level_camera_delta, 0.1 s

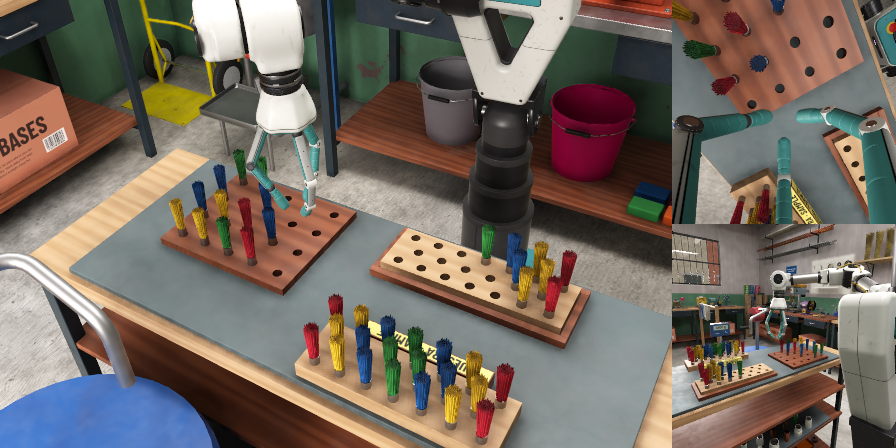R -97 666 875, 2 100 0, 100 -2 -4, 29, tips 0 -21 199, 18 11 199, -18 11 200. Base. Camera 1659, -4 63 77, 100 6 0

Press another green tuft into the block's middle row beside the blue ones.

R425500512500500502499t500501499i499499499m500500499
